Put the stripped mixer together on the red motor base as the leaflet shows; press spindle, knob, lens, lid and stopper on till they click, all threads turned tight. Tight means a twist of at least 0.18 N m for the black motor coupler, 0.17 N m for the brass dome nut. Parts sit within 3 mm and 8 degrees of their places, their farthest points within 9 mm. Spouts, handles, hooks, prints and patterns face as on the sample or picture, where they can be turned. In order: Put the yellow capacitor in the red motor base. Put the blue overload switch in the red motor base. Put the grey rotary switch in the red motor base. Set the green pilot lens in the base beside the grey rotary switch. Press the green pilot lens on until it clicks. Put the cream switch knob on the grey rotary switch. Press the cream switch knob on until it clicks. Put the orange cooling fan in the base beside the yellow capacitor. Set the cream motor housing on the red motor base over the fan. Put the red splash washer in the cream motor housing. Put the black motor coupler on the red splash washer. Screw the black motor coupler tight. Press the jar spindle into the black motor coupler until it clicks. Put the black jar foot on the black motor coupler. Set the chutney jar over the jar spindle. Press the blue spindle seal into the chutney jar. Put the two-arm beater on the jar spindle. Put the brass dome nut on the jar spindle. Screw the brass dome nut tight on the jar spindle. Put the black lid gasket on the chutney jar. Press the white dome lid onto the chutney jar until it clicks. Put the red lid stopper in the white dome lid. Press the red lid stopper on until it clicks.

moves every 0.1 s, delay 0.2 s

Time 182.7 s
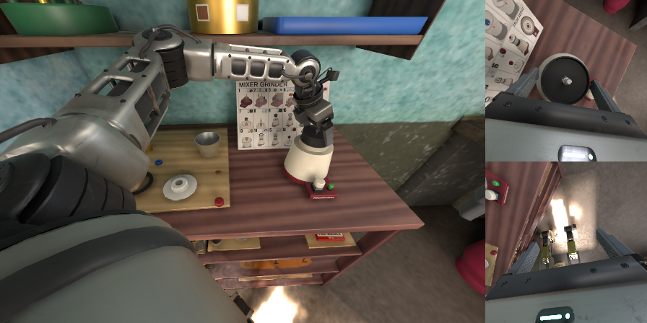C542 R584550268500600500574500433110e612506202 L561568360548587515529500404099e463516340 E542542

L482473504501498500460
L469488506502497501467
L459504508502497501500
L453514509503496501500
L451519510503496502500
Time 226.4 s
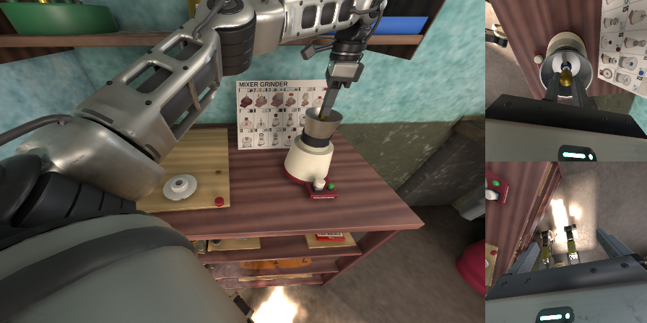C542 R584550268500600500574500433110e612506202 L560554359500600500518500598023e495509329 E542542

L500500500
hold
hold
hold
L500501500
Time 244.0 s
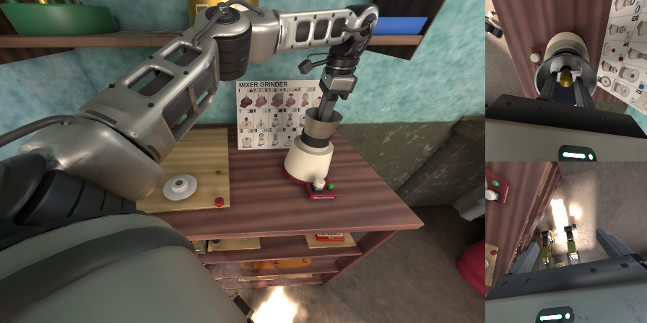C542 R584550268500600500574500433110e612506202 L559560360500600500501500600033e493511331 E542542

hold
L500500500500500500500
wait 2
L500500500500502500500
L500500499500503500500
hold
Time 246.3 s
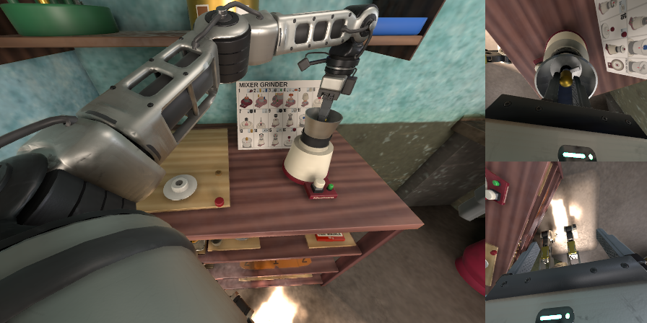C542 R584550268500600500574500433110e612506202 L560561360500600500571500571023e494513332 E542542

L500505500500556500500
L500505500500556500500
L500505500500556501500
L500505500500555501500e501501500
L500505500500555501500
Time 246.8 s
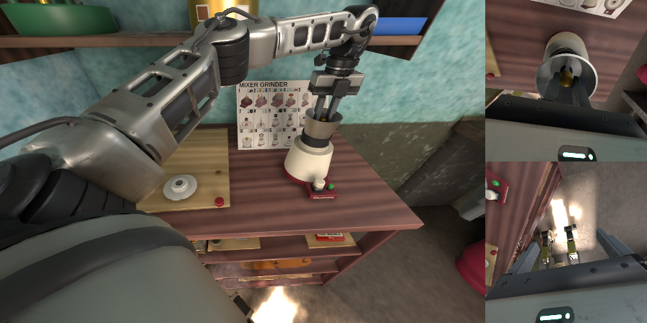C542 R584550268500600500574500433110e612506202 L560561360501600500598500478023e493515332 E542542

L500505500500556500500
L500505500499556500500
L500505500499555500500
L500505499500555501500
L500505500500556500500
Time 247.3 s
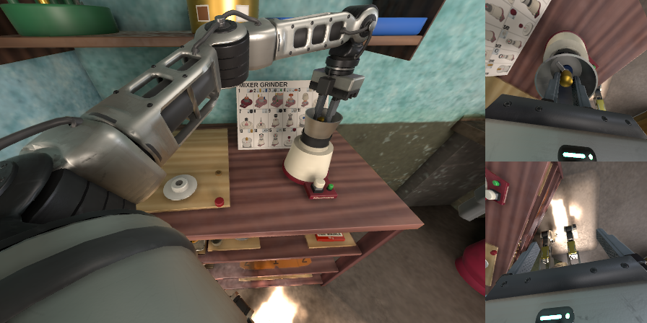C542 R584551268500600500574500433110e612506202 L560561360501600500535500406023e493515332 E542542

L500504500500556500500
L500504500500555501500
L500504500500555501500
L500504500500555500500
L499504500500555500500
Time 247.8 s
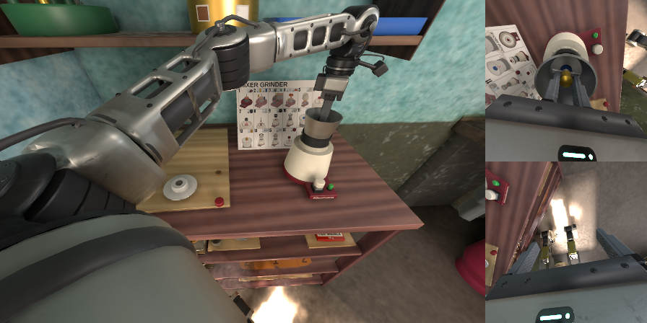C542 R584551268500600500574500433110e612506202 L560561359500600500439500420023e494517333 E542542

L500504500500556500500
L500504501500556501500
L500504501500555501500
L500504500500555500500
L500504500500555500500
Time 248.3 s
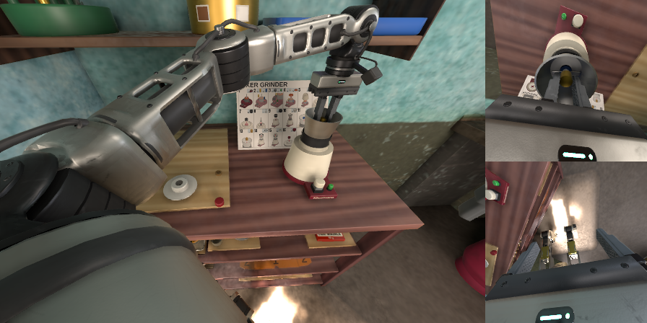C542 R584551268500600500574500433110e612506202 L560561360500600500400500508023e494518333 E542542

L500504500500556500500
L500504500500552500500
L500504500500533500500
L500504500499513501500
hold
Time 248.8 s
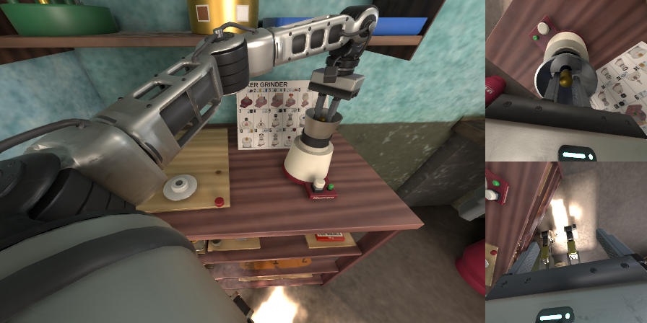C542 R584551268500600500574500433110e612506202 L560561359501600500442500582023e493519333 E542542

hold
L500504500500500500510
hold
hold
hold
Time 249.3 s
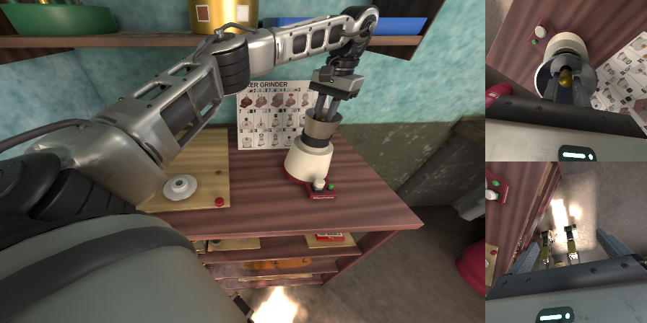C542 R584551268500600500574500433110e612506202 L560562359500600500444500583033e493519333 E542542

L500499500500499500500
L500498500500492500500
L501497500500482500500
L500498500500467500500e500496499
L500499500500454500500
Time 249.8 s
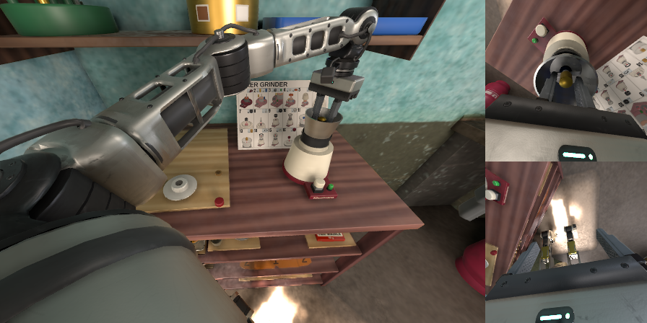C542 R584551268500600500574500433110e612506202 L560561359500600500434500575033e494519333 E542542

L500500500500447500500
L500500500500446500500
L500500500500446500500
L500500500500446500500
L500500500500446500500
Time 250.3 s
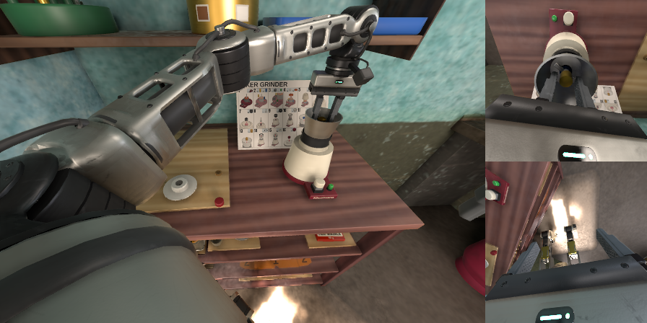C542 R584550268500600500574500433110e612506202 L560561359500600500400500493033e494518333 E542542

L500500500500446500500
L500500500500446500500e499495499
L500500500500447500500
L500500500500447500500
L500500500500446500500
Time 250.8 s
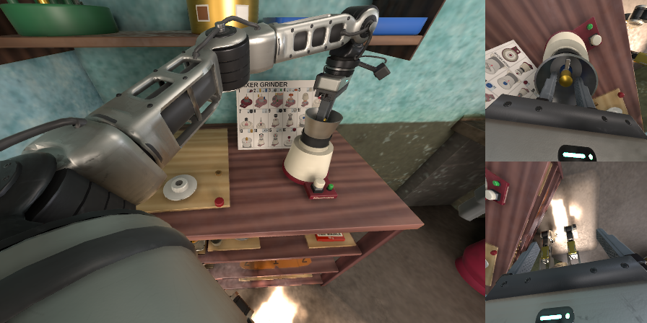C542 R584551268500600500574500433110e612506202 L560561360500600500451500413033e493516333 E542542

L500500500500446500500
L500500500500446500500
L500500500500446500500
L500500500500446500500
L500500499500446500500
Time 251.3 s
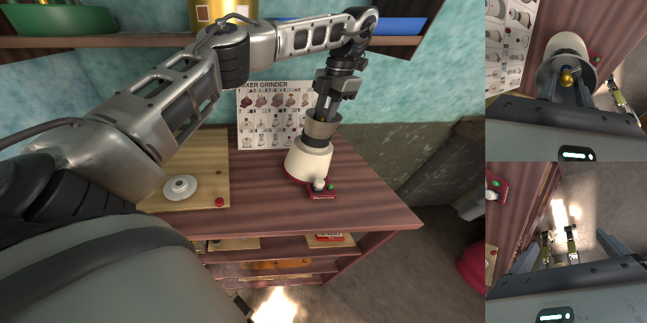C542 R584551268500600500574500433110e612506202 L560561360500600500554500416033e493516332 E542542

L500500500500450500500
L500500500500468500500
L500500500500488500500
hold
hold
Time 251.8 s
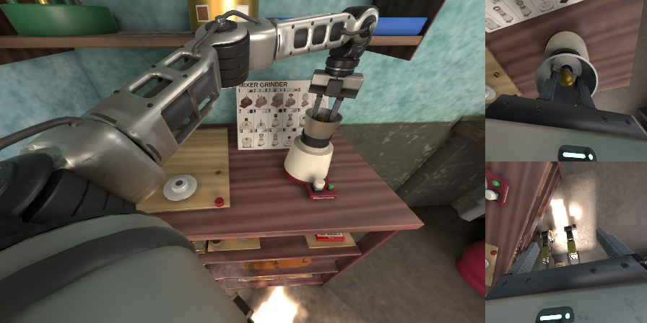C542 R584551268500600500574500433110e612506202 L560561359500600500591500460033e493515332 E542542

L500501501500502500500
L500501501500503500500
hold
hold
L500500500500500500486
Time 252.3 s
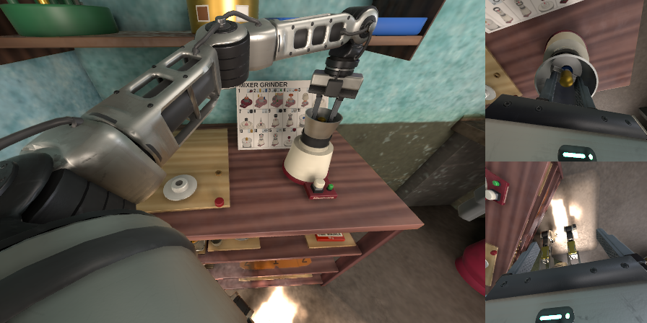C542 R584551268500600500574500433110e612506202 L560561360500600500590500457033e493515332 E542542

hold
hold
hold
L500500500500502500500
L500502499500508500496
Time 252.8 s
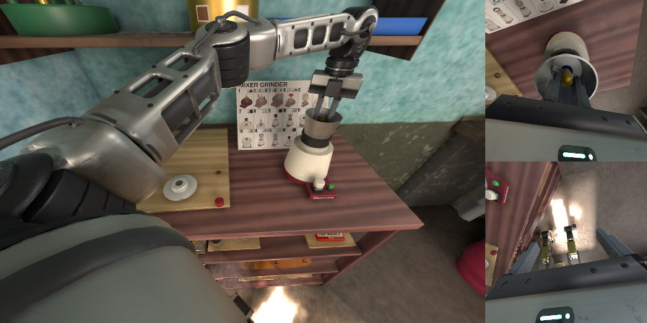C542 R584551268500600500574500433110e612506202 L560561360500600500590500457023e493515332 E542542

L500504499500517500500
L500505499500530500500
L500505500499541500500
L500505500499546500500
L500505500500547500500
